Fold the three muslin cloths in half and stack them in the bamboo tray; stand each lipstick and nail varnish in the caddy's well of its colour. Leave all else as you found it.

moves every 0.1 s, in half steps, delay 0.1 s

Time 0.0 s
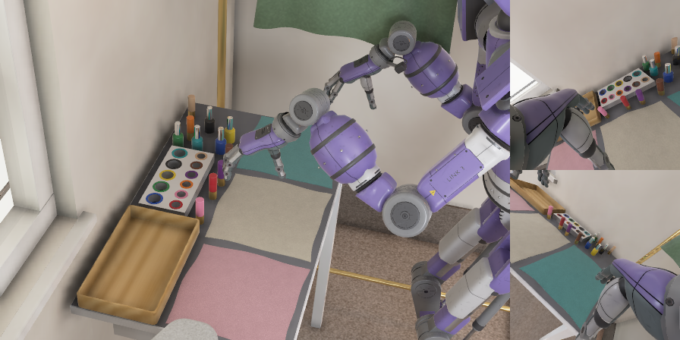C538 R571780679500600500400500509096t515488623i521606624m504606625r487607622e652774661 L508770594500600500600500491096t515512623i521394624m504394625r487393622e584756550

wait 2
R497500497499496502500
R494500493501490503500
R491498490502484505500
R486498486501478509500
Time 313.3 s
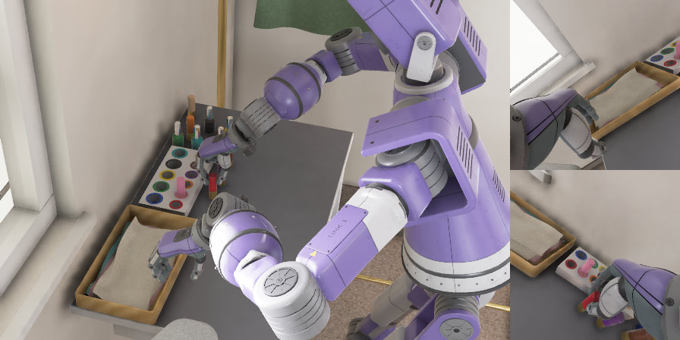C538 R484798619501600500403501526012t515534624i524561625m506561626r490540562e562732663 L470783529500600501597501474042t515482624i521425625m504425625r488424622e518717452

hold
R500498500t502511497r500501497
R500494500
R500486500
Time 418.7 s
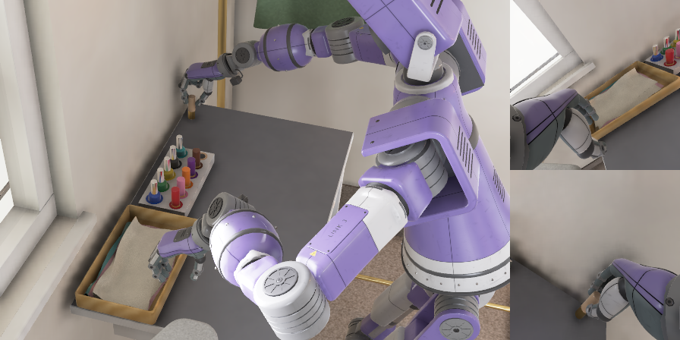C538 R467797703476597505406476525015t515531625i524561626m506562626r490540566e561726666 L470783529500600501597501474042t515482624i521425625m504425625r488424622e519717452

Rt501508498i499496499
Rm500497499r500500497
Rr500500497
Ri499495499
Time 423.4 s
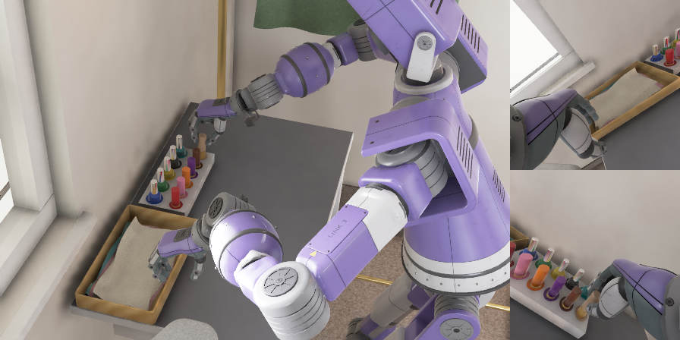C538 R476791650477597506406476525013t515533624i524561625m506562625r489543556e576727671 L470783529500600501597501474042t515482624i521425625m504425625r488424622e518717452

R499510504496500500500
R499510504494500500500
R499510504494500498500
R499510504494500498500
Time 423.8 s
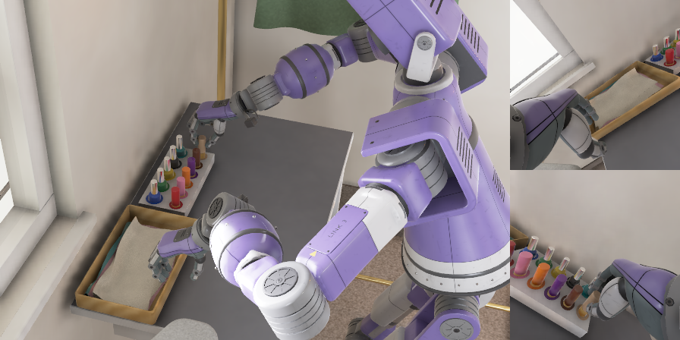C538 R476793650477597504406477526013t515533624i524561625m506562625r489543556e576727671 L470783529500600501597501474042t515482624i521425625m504425625r488424622e518717452

R499510502
R502510501
R500508500
R500506500
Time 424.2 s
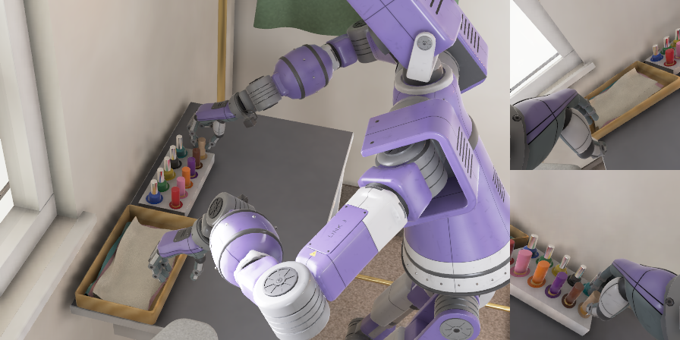C538 R476795651478598501406478526013t515533624i524561625m506562625r489543556e576728671 L470783529500600501597501474042t515482624i521425625m504425625r488424622e518717452

R500504500
hold
R498502499
hold
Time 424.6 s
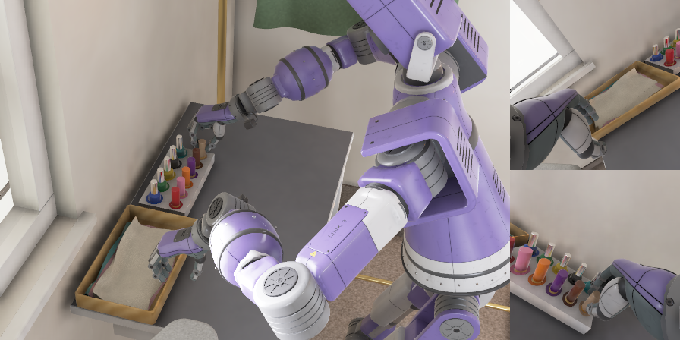C538 R476796651478598501406478526013t515533624i524561625m506562625r489543556e576728671 L470783529500600501597501474042t515482624i521425625m504425625r488424622e518717452

hold
hold
Rt501505499i499497499m500498500
Rt500501500i500499500m500499500
Rt500499500i500501500m500501500
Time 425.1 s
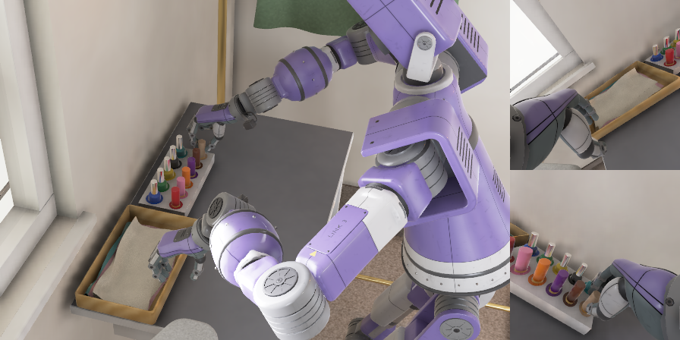C538 R476796651478598501406478526013t515533624i524561625m506562625r489543556e575728670 L470783529500600501597501474042t515482624i521425625m504425625r488424622e518717452

Rt500499500i500502500m500502500
Rt500498500i500502500m500503500
Rt500498500i500503500m500503500
Rt500492500i500507500m500507500r500499503
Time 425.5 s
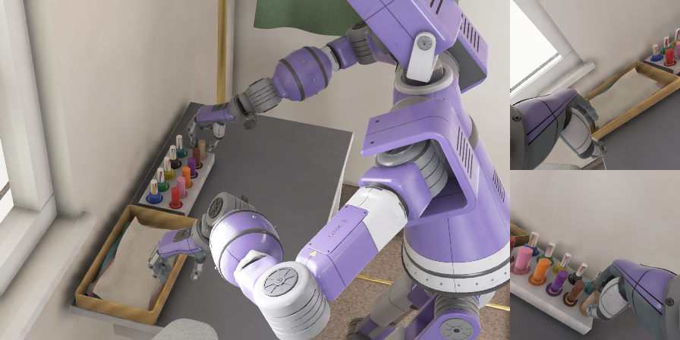C538 R476796651478598501406478526018t515531625i524563626m506564625r489543556e575728670 L470783529500600501597501474042t515482624i521425625m504425625r488424622e518717452

Rm500505500r500499505
Rr501499505
Rr501499506
Rr500499505
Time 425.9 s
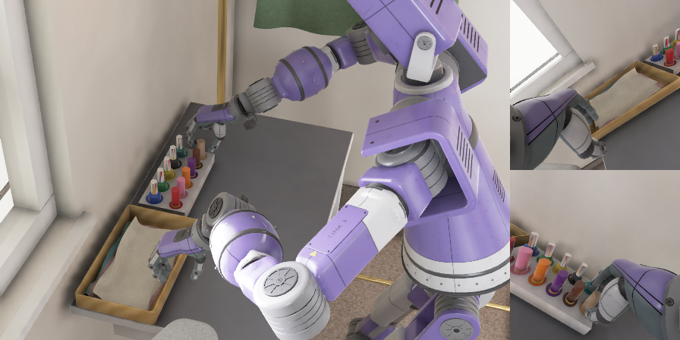C538 R476796651478598501406478526031t514524625i524570626m506570625r490542560e575728670 L470783529500600501597501474042t515482624i521425625m504425625r488424622e518717452

Rr500499504
hold
Rr500500501
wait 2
R500496500t501496500i500504500m500505500 Lt500506500i500495500m500494500r500494500
R500492500t501490500i500510500m500510500 L503498499t500511500i500489500m500489500r500489500
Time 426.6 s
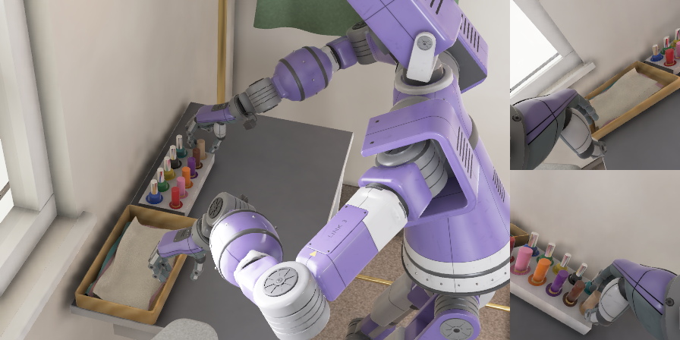C538 R476796651478598501406478526032t514523625i524570626m506570625r490540566e575728670 L470783529500600501597501474042t515482624i521425625m504425625r488424622e518717452

R500482500t500485500i500515500m500515500 L504496500t500516500i500484500m500484500r500485500
R502474501t500483500i500517500m500517500 L507496498t500518500i500484500m500483500r500483500
R502466501t500482500i500517500m500517500 L509494499t501515500i500486500m500483500r500486499
R500460500t501485500i500517499m500517500 L511492498t500514499i500486499m500485500r500488499
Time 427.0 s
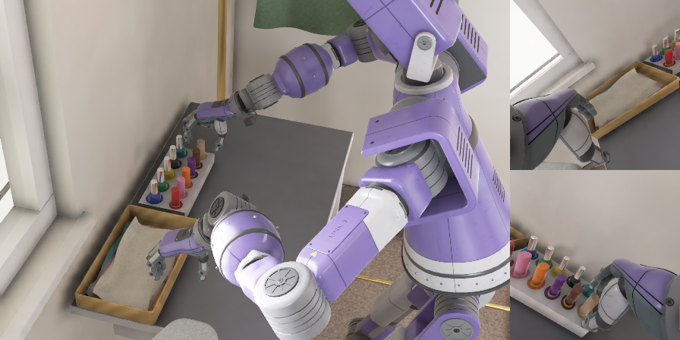C538 R476793651478597501406478526062t515509625i524585626m506585625r490540566e576727671 L471782529500600501597501474074t515497624i521408626m504408625r487408622e519717452

R501456498t500485498m500515500e502472511 L514490497t500509499m500491500r500492500
R505454498 L514490497r500494500
R517450494i500505499 L516488497
R530452488501500498500 L519488496r500498500
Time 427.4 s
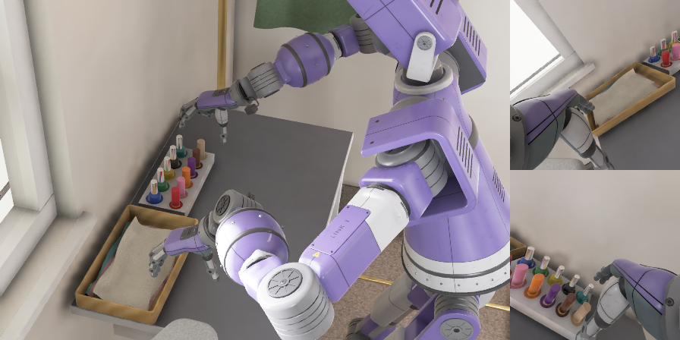C538 R477784650478597501406478526096t515490624i524602625m507605625r490540566e577722673 L474780528499600501597501474096t515512623i521394624m504394625r487395622e520716450

R545456483 L519486496
R556460476501500496500 L519486496
R566468474 L520486497
R572476469501500496500 L521486495
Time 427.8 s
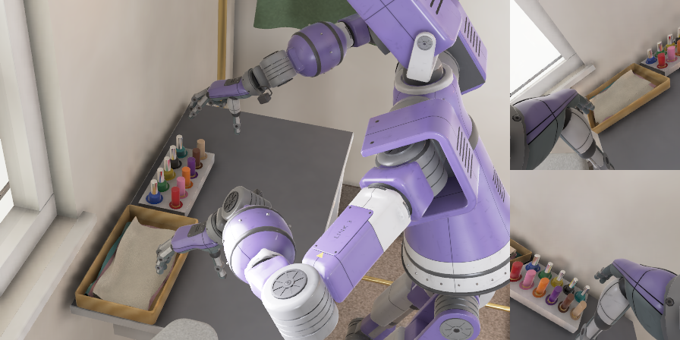C538 R485775647479598502406479526096t515488623i524606624m507606625r490540566e583717676 L478778528499600501597501474096t515512623i521394624m504394625r487393622e521714449

R576486469501500496500 L521488495
R576492469501498496500 L520486497
R571498471501498496500 L519488496
R566500474501500496500 L518488498
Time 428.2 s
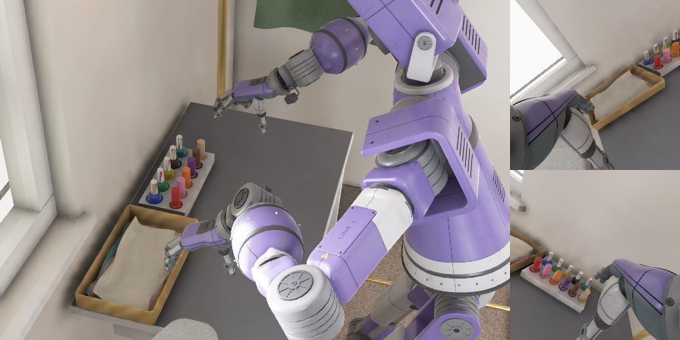C538 R499771642480598503405480526096t515488623i524606624m507606625r490540566e593712678 L482775527499600501597501474096t515512623i521394624m504394625r487393622e523713447

R556500476501500496500 L516490497
R544500480501500496500 L516488497
R528502487 L514490497
R517502494 L511492498
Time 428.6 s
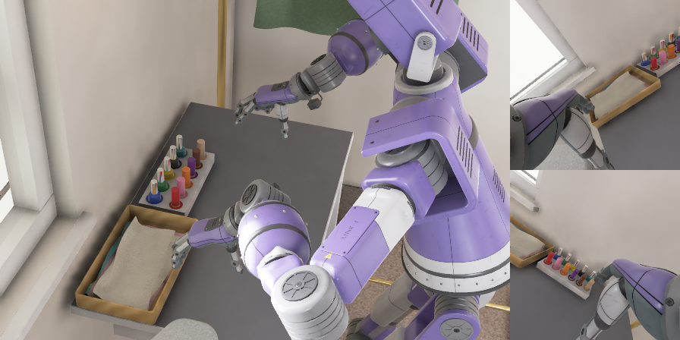C538 R512771636482598504405482525096t515488623i524606624m507606625r490540566e598709678 L485773526499600501597501474096t515512623i521394624m504394625r487393622e525712446

L509494499
L507494498
R500500500 L505496498
L503498499
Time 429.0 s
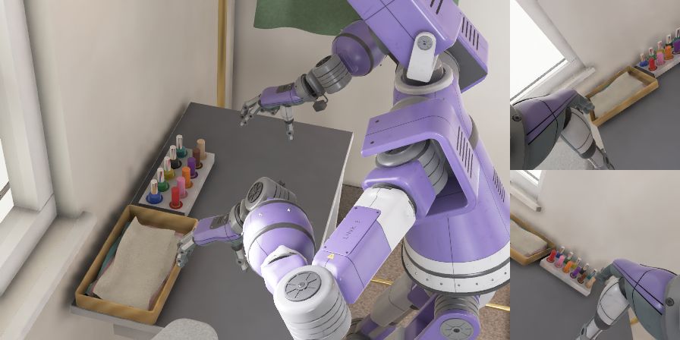C538 R515771635483598505405482525096t515488623i524606624m507606625r490540566e599709678 L488771526500600501597501474096t515512623i521394624m504394625r487393622e525711445

hold
hold
hold
hold
